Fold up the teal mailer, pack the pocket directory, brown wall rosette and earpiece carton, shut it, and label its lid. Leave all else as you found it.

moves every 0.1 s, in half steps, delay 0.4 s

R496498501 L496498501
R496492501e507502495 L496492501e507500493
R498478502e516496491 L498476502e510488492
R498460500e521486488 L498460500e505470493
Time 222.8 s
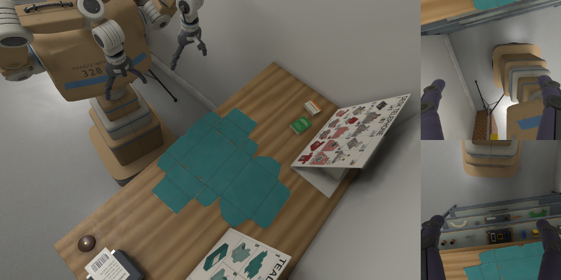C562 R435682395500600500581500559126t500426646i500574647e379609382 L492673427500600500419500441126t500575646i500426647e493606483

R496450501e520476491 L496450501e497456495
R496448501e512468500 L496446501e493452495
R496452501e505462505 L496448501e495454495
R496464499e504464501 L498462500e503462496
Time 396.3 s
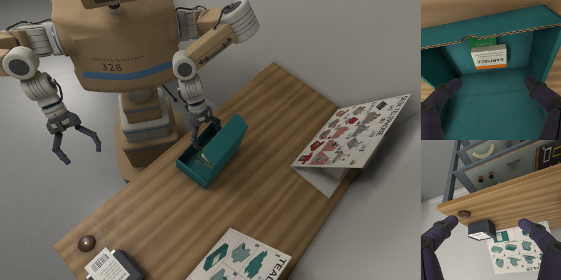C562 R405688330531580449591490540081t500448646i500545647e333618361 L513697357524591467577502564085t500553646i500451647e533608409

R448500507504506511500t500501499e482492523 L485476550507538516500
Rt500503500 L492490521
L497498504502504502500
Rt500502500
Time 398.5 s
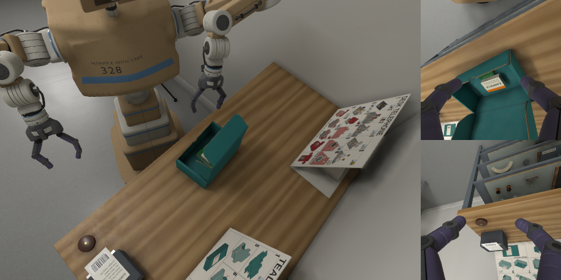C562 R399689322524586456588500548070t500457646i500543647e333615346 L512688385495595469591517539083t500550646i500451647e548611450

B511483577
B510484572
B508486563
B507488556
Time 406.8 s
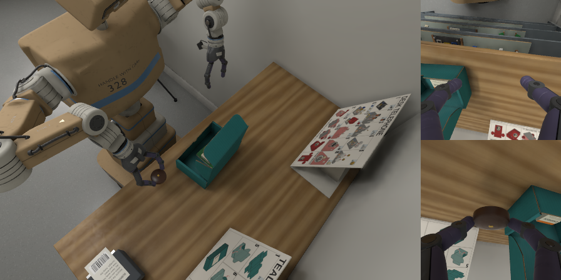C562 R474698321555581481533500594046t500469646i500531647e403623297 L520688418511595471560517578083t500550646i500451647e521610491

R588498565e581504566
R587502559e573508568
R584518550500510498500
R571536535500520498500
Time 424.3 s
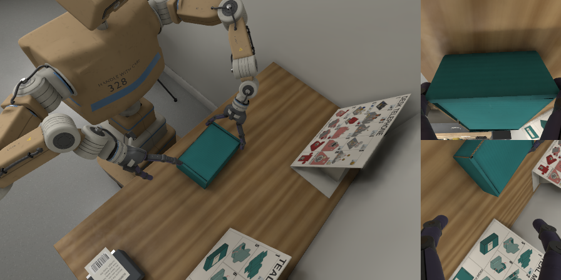C562 R474682313571570498570429512116t500434647i500566647e382637289 L530715367472588462579499439126t500589636i500414638e528633445

R415510417504502489500t500506500i500489500 L527430540500498502500t500503498i500494497
R415512417504502491500t500507500i500489500 L526436545502492502500t500502499
R417512420504502491500t500508500i500489500e444516541 L520448544504484503500
R419512420504502489500t500508500i500488500e459516533 L514462537504468503500
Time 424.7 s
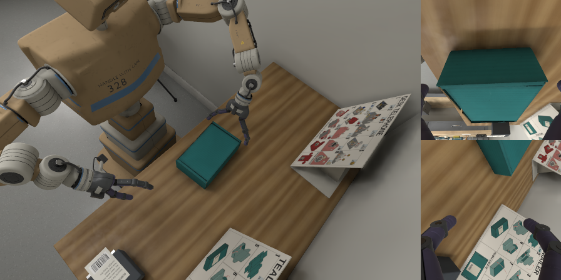C562 R455685294578563500563423508091t500444646i500552647e347650296 L533706371472588462579499439126t500595631i500406634e528628449

R417512420504502489500t500508500i500488500e471514525 L508474532505454505500
R417510420502502488500t500508500i500488500 L503480529505448505500
R419512422502504490500t500507500i500495500 L501484529505448505500
R417512420504504489500t500511500i500494500 L501484529505446505500e498488534
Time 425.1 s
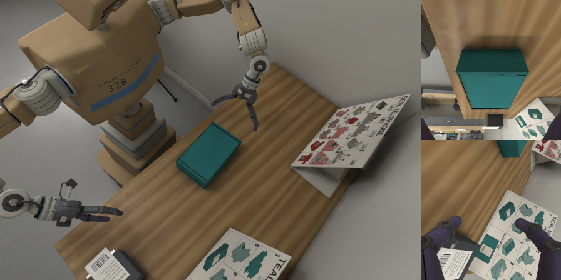C562 R437688276582557501557418505070t500453646i500539647e333654306 L538695379475588460586501450126t500597630i500403632e529622459

R426510427504502491500t500512500 L501486529507448505500
R454504453t500501499i500497499 L501484529507448505500
R484500485500502498500t500505498i500489497 L501484527505450505500
R500496502t500504500i500499500 L501490518501470504500
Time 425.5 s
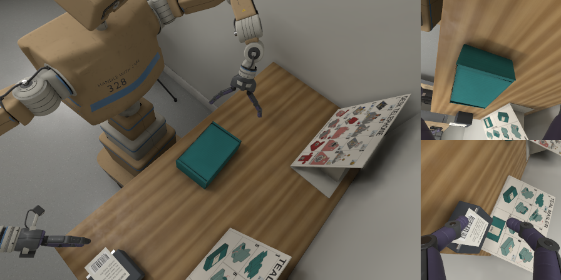C562 R420690258587549501549413501050t500463646i500529647e330654309 L539692384489589456599506486126t500598630i500403632e529620469

Rt500509499i500492498
Rt500514497i500485495 L500498502500498500500
Rt500501501i500504501
Rt500497501i500508502
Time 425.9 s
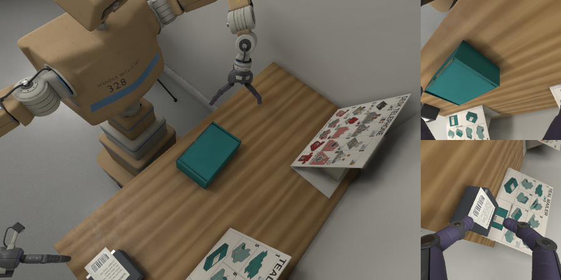C562 R414691252589547501547411500035t500470645i500522645e331654307 L539689389500590457598509519126t500597630i500403632e529619473

hold
hold
hold
R501496504
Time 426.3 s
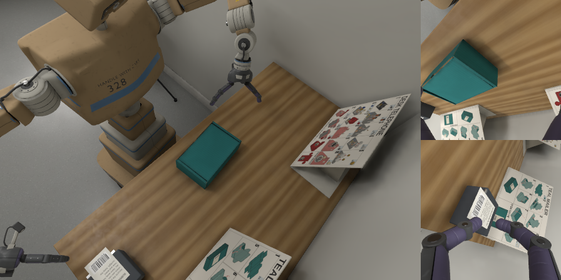C562 R414691252588547501547412500028t500476646i500520646e331654307 L539689389500591457597509520126t500597630i500403632e528618473

hold
hold
hold
Lt500494505i500504503
Lt500466521i500522514
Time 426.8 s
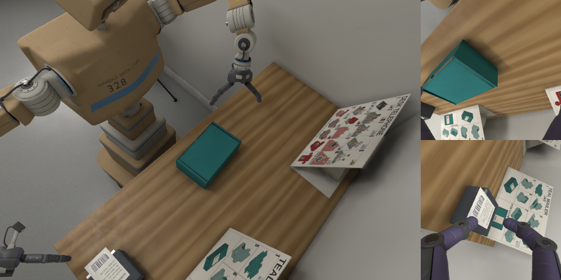C562 R414691252588547501547412500035t500474646i500525646e331654307 L539689389500591457598509520126t500597630i500403632e528618473

Lt500432526i500555524
Lt500406514i500573521
Lt500397485i500566512
Lt500423474
Lt500461480i500520499
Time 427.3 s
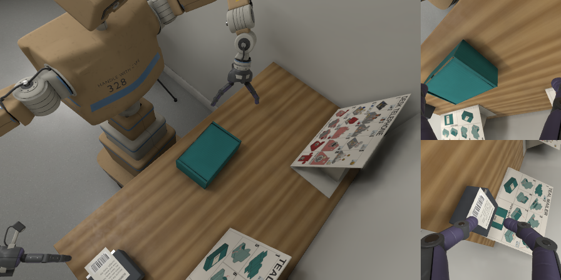C562 R414691252588547500547412500036t500474646i500526646e331654307 L539689389500591457598509520126t500567649i500421644e528618473

Lt500489493i500510499
Lt500497496i500526491
Lt500509500i500525475
Lt500519501i500519457
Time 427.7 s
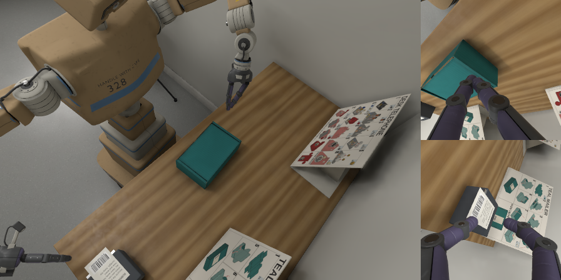C562 R414691252588547500547412500036t500474646i500526646e331654307 L539689389500591457598509520000t500478643i500468658e528618473

Lt500520501i500514456
Li500513464
Lt500508501i500502484
Li500499495
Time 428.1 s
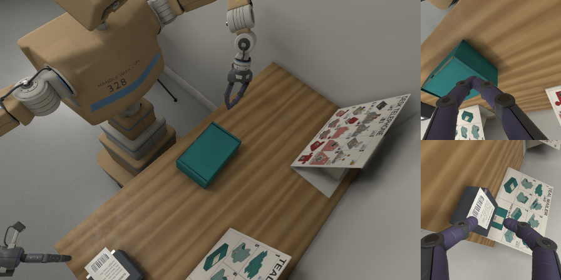C562 R414691252588547500547412500036t500474646i500526646e331654307 L539689389500591457598509520000t500482643i500474650e528618473

Lt500501500
R504516501499500494500 Lt500499500
R512550500500500480500 Li500501499
R516568501501500472500 Lt500499501
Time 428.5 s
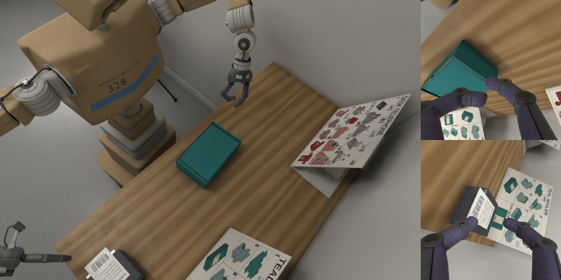C562 R414691252588547500547412500036t500474646i500526646e331654307 L539689389500591457598509520000t500502645i500487610e528618473

R516560503501500474500
R518548503500500478500 Lt500499501
R520538504497502483500 Li500501500
R526522503498502491500e541494467
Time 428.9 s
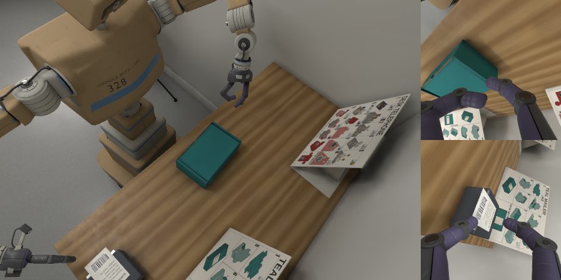C562 R416698252592539501539408500036t500474646i500526646e331655307 L539689389500590457598509520000t500501645i500488609e528618473

R536510505499500496500e550480458
R543502510e545486467
R541494508
R523492506
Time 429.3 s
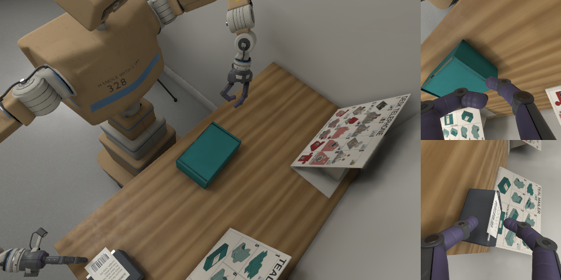C562 R421708251597525500525403500036t500474646i500526646e337660303 L539689389500590457598509520000t500500646i500489609e528618473

hold
hold
hold
hold
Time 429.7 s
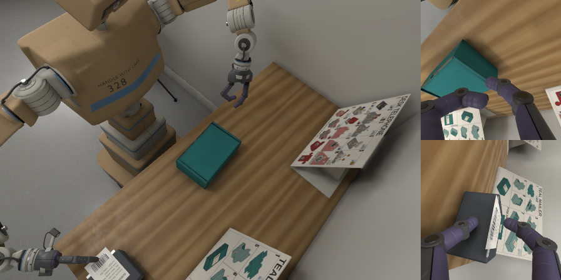C562 R429709252597524501524403500036t500474646i500526646e343658298 L539689389500591457598509520000t500500646i500489609e528618473

hold
R499492504
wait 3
Rt500504500i500495500
hold
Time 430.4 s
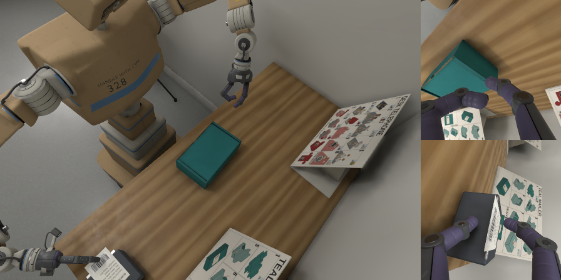C562 R429709252597524501524403500036t500474646i500526646e343658299 L539689389500591457598509520000t500500646i500489609e528618473

Rt500504500
Rt500504500i500495500
Rt500504500i500496500
Rt500504500i500496500
Rt500504500i500495500
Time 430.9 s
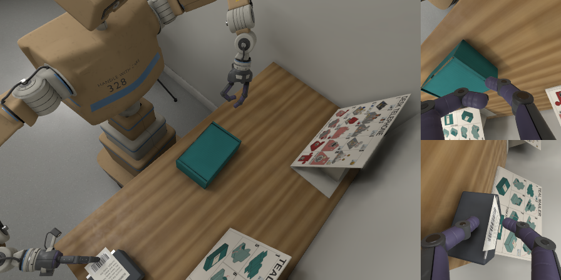C562 R429709252597524501524403500029t500477646i500522646e343658299 L539689389500591457598509520000t500500646i500489609e528618473

Rt500504500
Rt500504500i500495500
Rt500504500i500495500
Rt500504500i500495500
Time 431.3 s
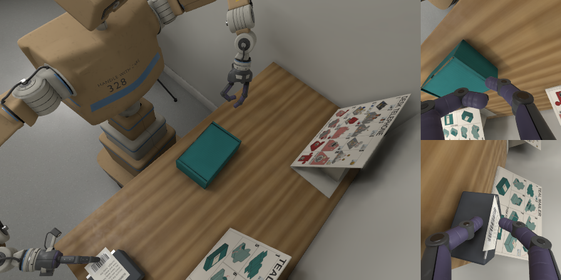C562 R429709252597524501524403500021t500481646i500518646e343658299 L539689389500591457598509520000t500500646i500489609e528618473

Rt500504500i500495500
Rt500504500i500495500
Rt500504500i500495500
Rt500504500i500495500
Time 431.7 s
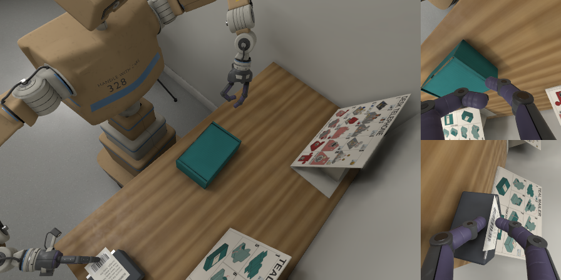C562 R429709252597524501524403500009t500486646i500512647e343658299 L539689389500591457598509520000t500500646i500489609e528618473

Rt500504500i500499500
Rt500502499i500495498
Rt500507496i500487493
Rt500512493i500479488
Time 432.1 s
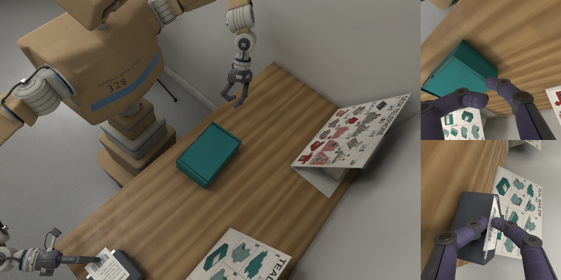C562 R429709252597524501524403500000t500491646i500508647e343658299 L539689389500591457598509520000t500500646i500489609e528618473

Rt500514493i500478488
R499496506
hold
hold
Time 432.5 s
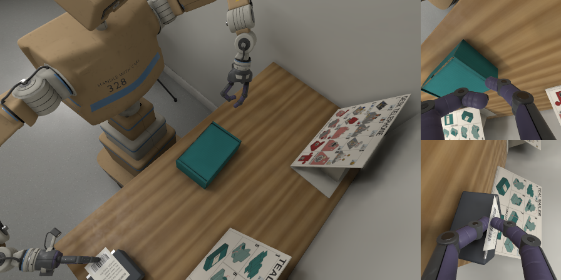C562 R429709252597524501524403500000t500492646i500506647e343658299 L539689389500591457598509520000t500500646i500489609e528618473

R493494507501502494500
R485488514500500488500
R480470519504500491500
R478444522509500494500e436498541
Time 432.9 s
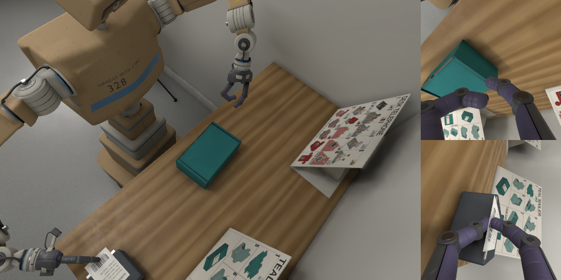C562 R429709252597524501524403500000t500493645i500505646e343658299 L539689389500591457598509520000t500500646i500489609e528618473

R485422524511500496500e439488542
R494422523512500500500
R515426539512498502500
R538438560511498504500
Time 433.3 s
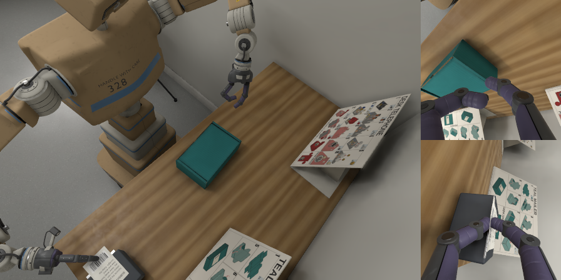C562 R427705253598518500518402498000t500494645i500505646e337658302 L539689388500591458598509520000t500500646i500489609e528618473

R561460580508498503500
R574482593506498503500
R582492598506498503500
R582494596506496503500
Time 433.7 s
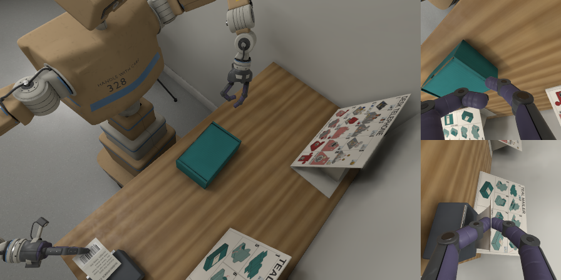C562 R427690260598518502518402489000t500494645i500505646e329655309 L539689389500591458598509520000t500500646i500489609e529618473

R580494596504496503500
R582494598504498503500
R582492598504498503500
R582492596504498503500
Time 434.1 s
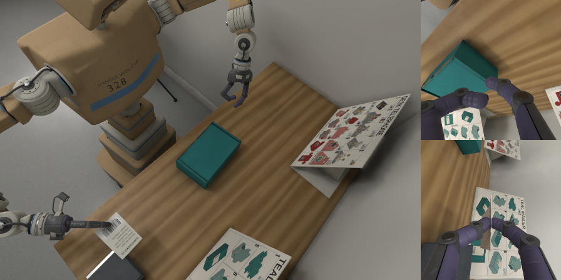C562 R441687277598521504521403486000t500494645i500505646e329654310 L539689389500591458598509520000t500500646i500489609e529618473

R580494596504498503500
R580496596506498503500
R580494596506498503500e613506448
R580494596504498503500e628502454
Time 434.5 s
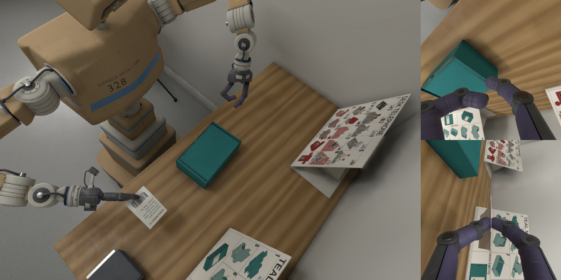C562 R461686299597523507524404483000t500494645i500505646e340655300 L539689389500591457598509520000t500500646i500489609e528618473

R577496591502498502500e634500466
R573500591504500503500
R570502586504500503500
R564504583502500502500
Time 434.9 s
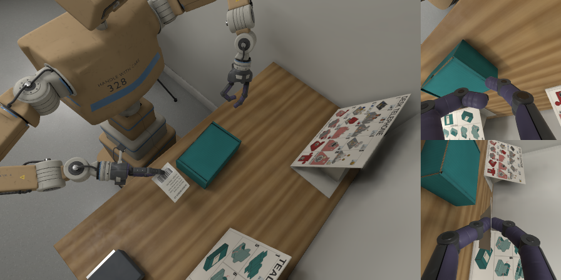C562 R478686319596525509526406480000t500494645i500505646e363656290 L539689389500591458598509520000t500500646i500489609e528618473

R563506581502500502500
R557506576502500502500
R536502549502500502500e574492520
hold
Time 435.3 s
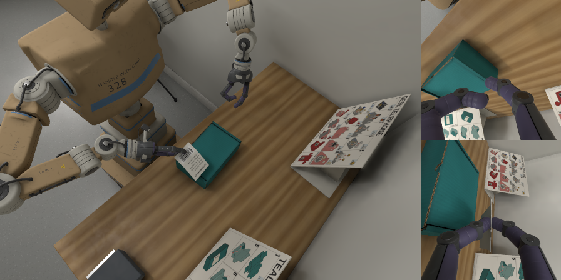C562 R493687338596526510528407478000t500494645i500505646e391658288 L539689389500591457598509520000t500500646i500489609e528618473

hold
R496498499
R498502500 L495498495500498502500
R498516498505500507500 L485502461497482508500
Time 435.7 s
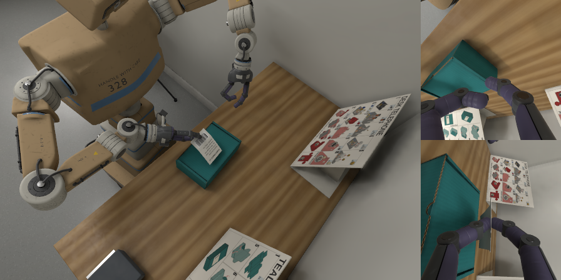C562 R503688350595528511530407477000t500494645i500505646e406658292 L540689389500590457598510520000t500500646i500489609e528618473

R497532493510500512500 L473504424492464513500
R497538493511500516500 L465506404489456516500
R497540495513500517500 L463506402487454516500
R498538498513500517500 L463506402487454516500e487514418
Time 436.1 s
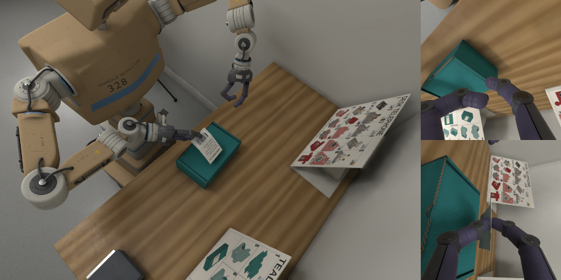C562 R503689350595528511530408476000t500494645i500505646e406658292 L539689388500590457597511522000t500500646i500489609e529619471

R500536498511500516500 L465508404487454516500e481516415
R500522500506500509500 L464512408487458514500e477518416
L465516416490464512500e476526422
L468522431493478507500e476530431
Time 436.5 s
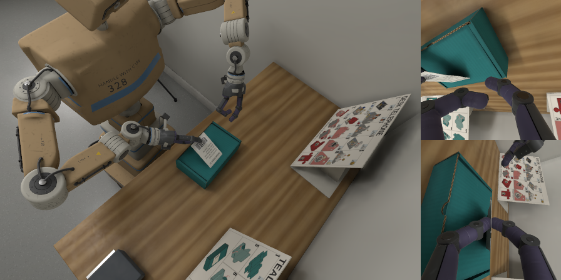C562 R503697349592538514540414468000t500494645i500505646e407657292 L533691368504587451584524549000t500500646i500489609e527622455

L471528446e476528441
L472532454e477528449
L475530461e478526455
L484520477e487520473
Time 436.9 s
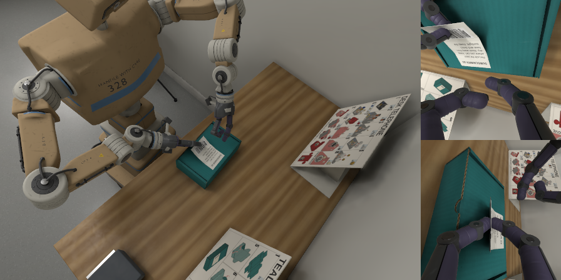C562 R503702349589542515545418465000t500494645i500505646e407657292 L526694349510584447564535568000t500500646i500489609e522626438

Le494508489
hold
hold
L499498504
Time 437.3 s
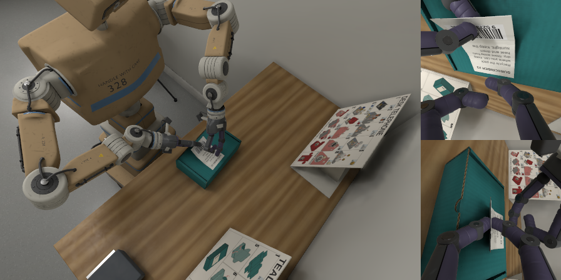C562 R503702349589542515545418465000t500494645i500505646e407657292 L521701340510584447563536569000t500500646i500489609e519630431

hold
R498498502
R498500500
hold
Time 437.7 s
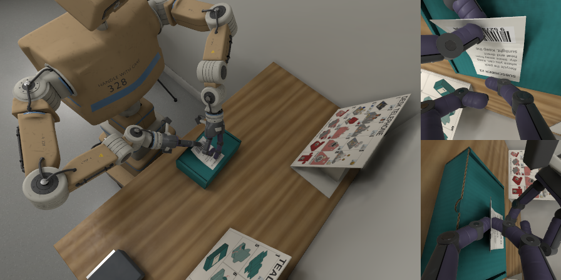C562 R503701349589542515545418465000t500494645i500505646e407657292 L520702338510584446564536568000t500500646i500489609e518630430

R500498502
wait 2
L500510502
L500522502
L500526502
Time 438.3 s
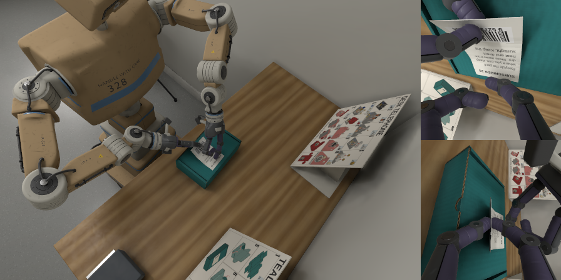C562 R503702348589542515545418465000t500494645i500505646e407657292 L520702338510584446564536568000t500500646i500489609e518631430

L499522504
L499518504
L497520504t500503502
Lt500506503
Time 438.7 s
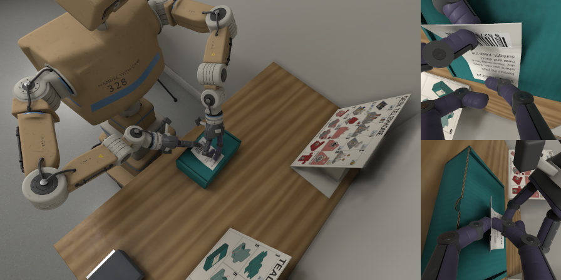C562 R503702348589542515545418465000t500494645i500505646e407657292 L520705338511584446564536568000t500499646i500489609e518633429

R499498504 L494514501
hold
Lt500509505
Lt500510506
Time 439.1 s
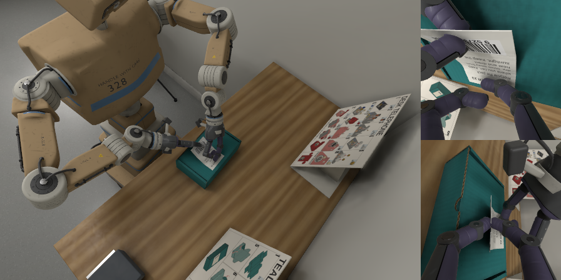C562 R503702348589542515545418465000t500494645i500505646e407657292 L521707338511583446563536568000t500493642i500489609e519634429

Lt500512506
Lt500513507
Lt500514507
Rt500509496i500484492 Lt500515507
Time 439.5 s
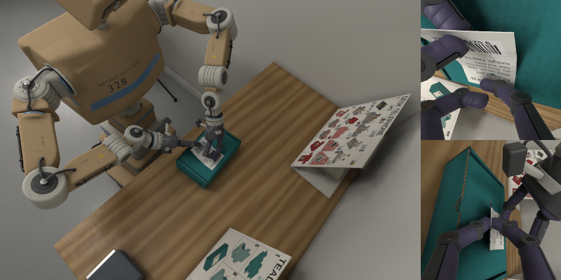C562 R503702349589542515545418465000t500494645i500505646e407657292 L521707338511583446563536568000t500493642i500489609e519634429

R500496502t500503499i500494498 Lt500515508
R500494502t500499500i500501500 Lt500516508
R500492502t500497500i500503500 Lt500517509
R500492502t500495500i500505500
R497492504t500490500i500510500 Lt500518509
Rt500490500i500508500 Lt500519509
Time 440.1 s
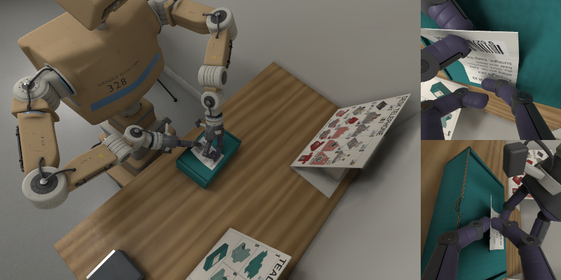C562 R503701349589542515545418465000t500493645i500506647e407657292 L521707338511583445563537568000t500495642i500489609e519634429

R495494505t500491500 Lt500520509
R493494507502498500500t500494500 Lt500521509
R491492506t500497500 Lt500522510
R490492508 Lt500523510
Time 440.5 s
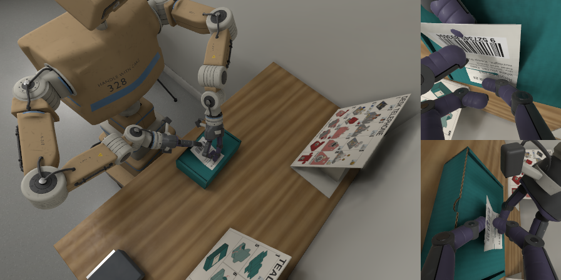C562 R503701348589542515545418465014t500483646i500513646e407657292 L521707338510583445563537568000t500496643i500489609e519634429

Rt500501499 Lt500524510
Rt500502499 Lt500524509
R492496509t500503499 Lt500525509
Rt500503499
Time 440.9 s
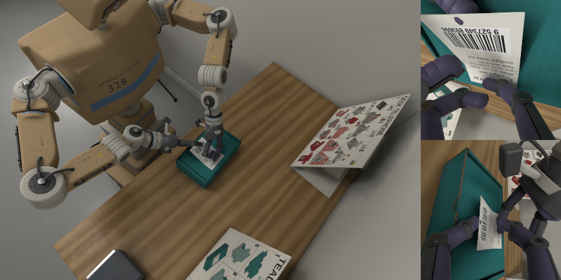C562 R503700348589542515545418465021t500478646i500516646e407656292 L520706338510583445564537568000t500497644i500489609e519634429

R493496507t500503499 Lt500526509
hold
Rt500503499 Lt500526509
Lt500527509
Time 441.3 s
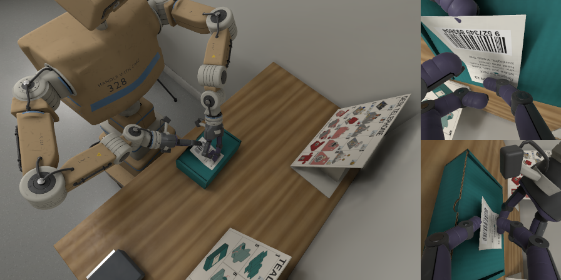C562 R502700349589542515545418465019t500480646i500516646e407656292 L520706338510583445564537568000t500497645i500489609e519634429

Rt500503500
R497496504 Lt500527510
Lt500528510
hold
